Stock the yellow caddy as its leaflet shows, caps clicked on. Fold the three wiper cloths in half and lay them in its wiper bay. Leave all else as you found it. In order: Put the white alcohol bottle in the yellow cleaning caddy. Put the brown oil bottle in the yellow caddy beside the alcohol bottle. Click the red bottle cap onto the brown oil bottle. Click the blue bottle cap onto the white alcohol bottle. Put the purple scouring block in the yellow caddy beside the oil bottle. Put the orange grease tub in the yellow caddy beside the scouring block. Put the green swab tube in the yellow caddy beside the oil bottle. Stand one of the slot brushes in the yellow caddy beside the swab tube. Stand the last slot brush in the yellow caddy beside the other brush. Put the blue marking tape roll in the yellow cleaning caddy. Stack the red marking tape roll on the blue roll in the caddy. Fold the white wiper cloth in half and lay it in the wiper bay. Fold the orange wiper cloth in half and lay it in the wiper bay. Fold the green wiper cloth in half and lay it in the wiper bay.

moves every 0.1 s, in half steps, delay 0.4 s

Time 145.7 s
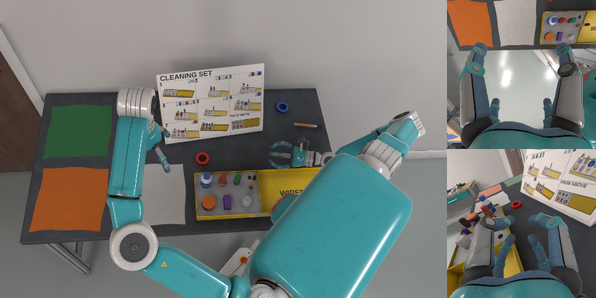C560 R577814425406523524531586540036t500476623i525500623m500525623r475500623e685762427 L470715367500600500566500575126t500573623i573500623m500427623r427500623e473694303

R526508541481530493500
R525508539481530493500
R526508536481530493500
R526506536481530493500
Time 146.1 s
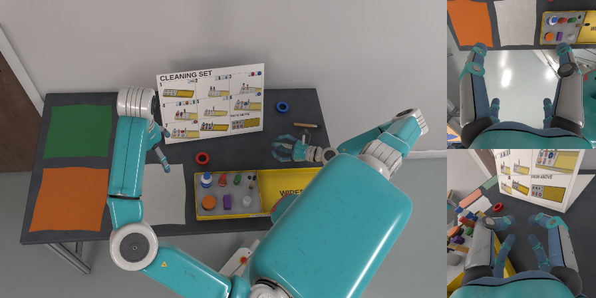C560 R582816435415533540543588519036t500476623i525500623m500525623r475500623e686759428 L470715367500600500566500575126t500573623i573500623m500427623r427500623e473694303

R528504535481530493500
R527500533482530495500
R528498531482530495500
R530498530482530495500
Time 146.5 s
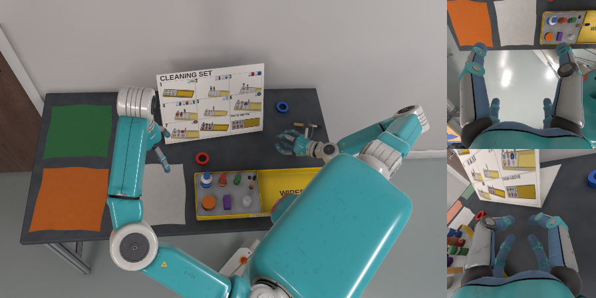C560 R587819444427544552549587496036t500476623i525500623m500525623r475500623e686756430 L470715367500600500566500575126t500573623i573500623m500427623r427500623e473694303

R531498532482532495500
R531498532483532497500
R529496528483530497500
R529496524483530497500
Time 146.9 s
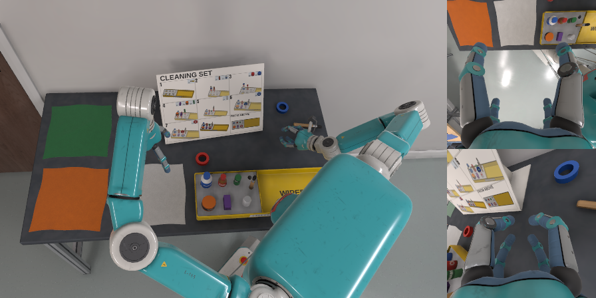C560 R594820452442555560549583472036t500476623i525500623m500525623r475500623e685753432 L470715367500600500566500575126t500573623i573500623m500427623r427500623e473694303

R528496522483532497500
R528498522481532498500
R529496524482530500500
R530496521484530499500
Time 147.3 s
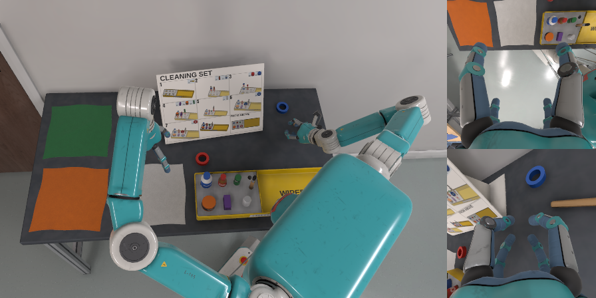C560 R601820459458564564541576450036t500476623i525500623m500525623r475500623e684749434 L470715367500600500566500575126t500573623i573500623m500427623r427500623e473694303

R528498517484532499500
R526498516482532500500
R525496515480530501500
R525496515483530502500
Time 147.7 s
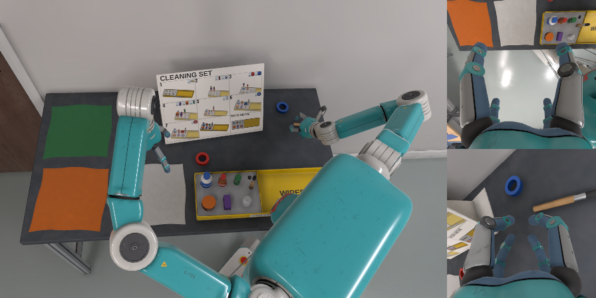C560 R607820464474573563528568432036t500476623i525500623m500525623r475500623e684744436 L470715367500600500566500575126t500573623i573500623m500427623r427500623e473694303

R524496513483530502500
R524496513483530502500
R523498511481530502500
R520498510482532504500
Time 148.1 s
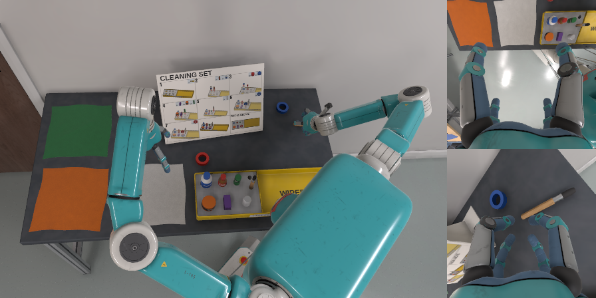C560 R614820468488581557510558419036t500476623i525500623m500525623r475500623e683740438 L470715367500600500566500575126t500573623i573500623m500427623r427500623e473694303

R520496508482530504500
R520496508482530504500
R518496509482530504500
R517498507480530505500
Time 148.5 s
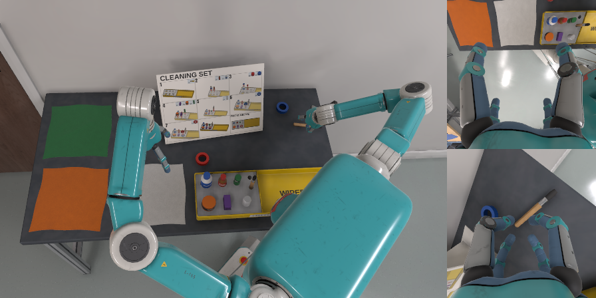C560 R619820471499588547489546412036t500476623i525500623m500525623r475500623e682737439 L470715367500600500566500575126t500573623i573500623m500427623r427500623e473694303

R514498506481530507500
R513500505481530507500
R513502505481528507500
R510502506481528507500
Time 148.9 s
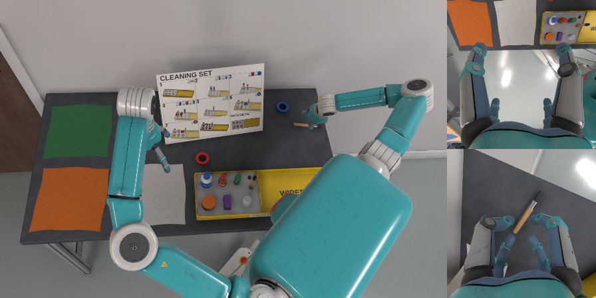C560 R623820472505594534467533412036t500476623i525500623m500525623r475500623e682734439 L470715367500600500566500575126t500573623i573500623m500427623r427500623e473694303

R509504505482528509500
R508506503482528509500
R508518503484524508500
R506528504486520507500
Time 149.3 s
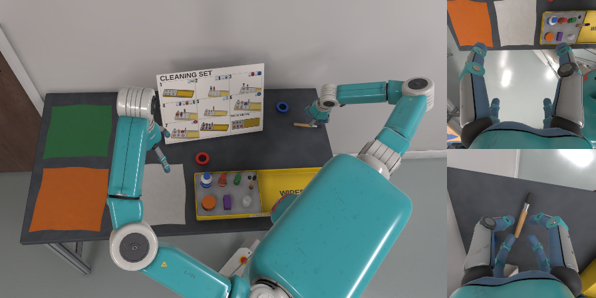C560 R626820474506598518446518418036t500476623i525500623m500525623r475500623e681733439 L470715367500600500566500575126t500573623i573500623m500427623r427500623e473694303

R505538502
R502538499498504501500
R499522498
hold
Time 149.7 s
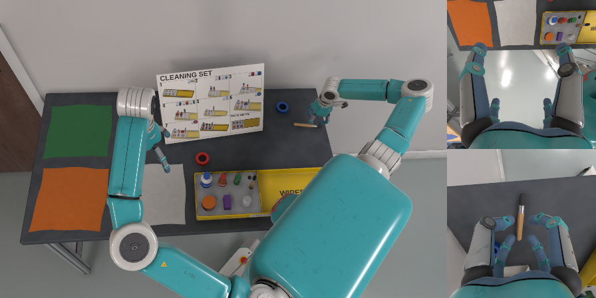C560 R628823474501600504429504430036t500476623i525500623m500525623r475500623e681736439 L470715367500600500566500575126t500573623i573500623m500427623r427500623e472694303

R502498499
R502498499
hold
hold
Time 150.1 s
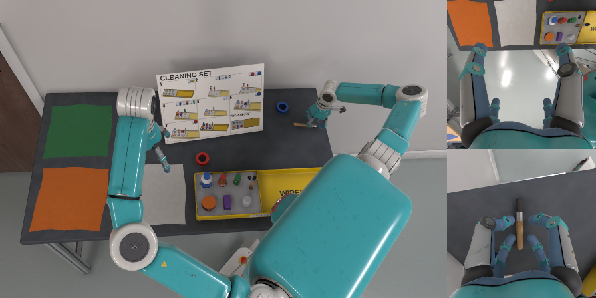C560 R628830474500600500425500434036t500476623i525500623m500525623r475500623e681742439 L470715367500600500566500575126t500573623i573500623m500427623r427500623e472694303

R503500501
R505504502
R507510501
R507514501
R505516502
R503516501
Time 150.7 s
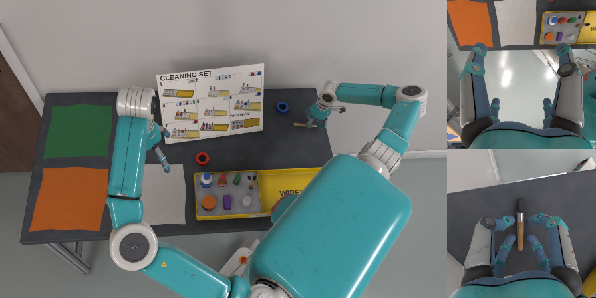C560 R628831475500600500425500434036t500476623i525500623m500525623r475500623e681742439 L470715367500600500566500575126t500573623i573500623m500427623r427500623e473694303

R502512499
R502508499
hold
hold
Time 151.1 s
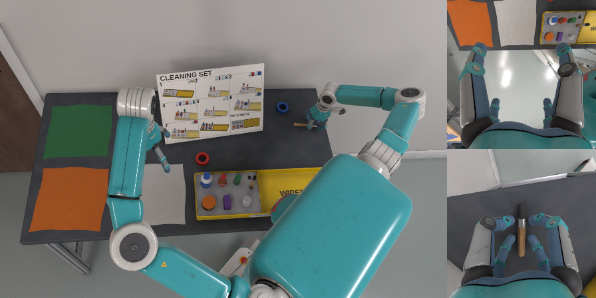C560 R630835475500600500425500433036t500476623i525500623m500525623r475500623e680745438 L470715367500600500566500575126t500573623i573500623m500427623r427500623e473694303

hold
R502500499
R504502498
R504502498
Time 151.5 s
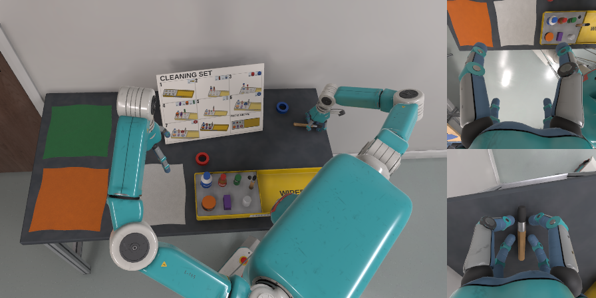C560 R630837475500600500425500434036t500476623i525500623m500525623r475500623e680747438 L470715367500600500566500575126t500573623i573500623m500427623r427500623e473694303

hold
hold
hold
Rt500506499i496500500m500496500r505500500
hold
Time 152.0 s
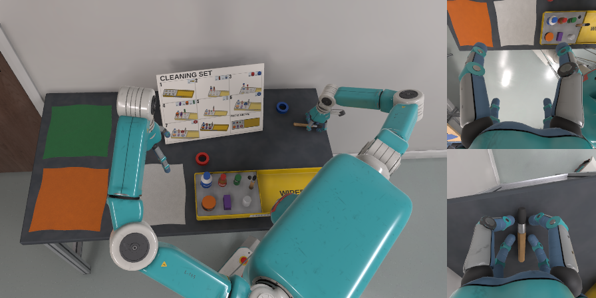C560 R630837475500600500425500434036t500476623i525500623m500525623r475500623e680747438 L470715367500600500566500575126t500573623i573500623m500427623r427500623e473694303

Rt500505500i496500500m500496500r505500500
Rt500504500i496500500m500496500r505500500
Rt500504500i496500500m500496500r505500500
Rt500505500i496500500m500496500r505500500
Rt500504500i495500500m500496500r505500500
Rt500502499i496500499m500496499r505500498
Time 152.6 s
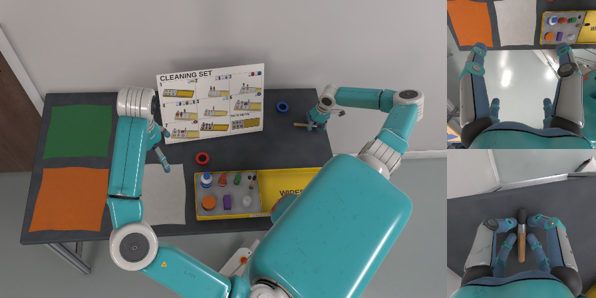C560 R630837475500600500425500434027t500481623i521500623m500522623r479500623e680747438 L470715367500600500566500575126t500573623i573500623m500427623r427500623e473694303

Rt500508495i487500493m500487493r514500492
Rt500514491i478500487m500479487r522500486
Rt500515491i477500486m500477486r522500486
Ri479500487m500479488
